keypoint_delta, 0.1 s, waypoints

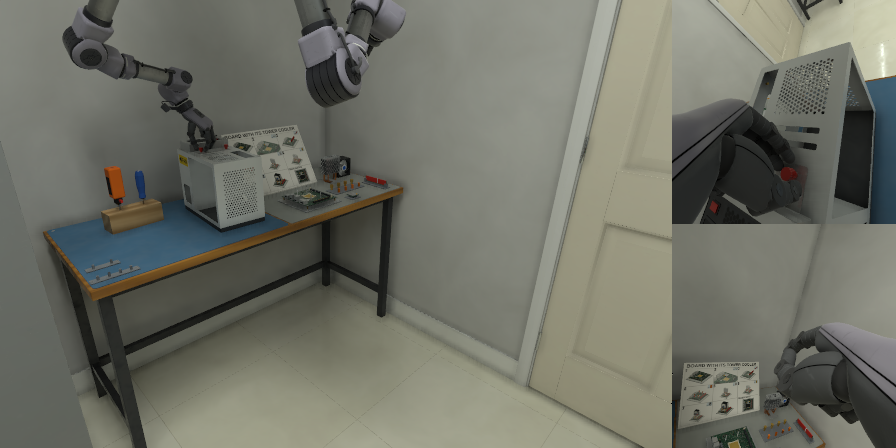R 33 22 1319, -43 79 43, 2 -47 88, 0, tips 33 78 95, 26 110 121, 5 40 64, -11 38 58, -27 36 55. L -495 329 1520, -12 98 13, -99 -13 8, 19, tips 15 -30 124, 22 -64 126, 5 -64 125, -11 -40 66, -27 -37 59. Base. Camera 1353, 0 38 92, 100 -1 0

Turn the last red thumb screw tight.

R500500500500501500500501500t500500500i500500500m500500500r500500500l500499501 L500499499513506478493497523t500500500i500501500m500502499r500500499l500500499 B500500500
